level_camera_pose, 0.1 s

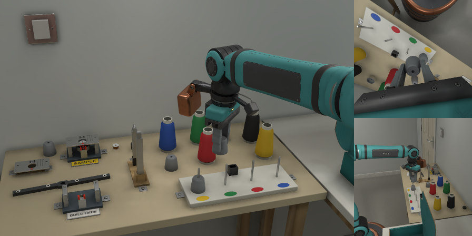R 122 576 948, -1 100 0, -52 -1 -86, 37. Camera 734, 1 47 88, 100 -1 0
R531644487499600500448499414037

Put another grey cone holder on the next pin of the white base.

R536653489500600500450500413031
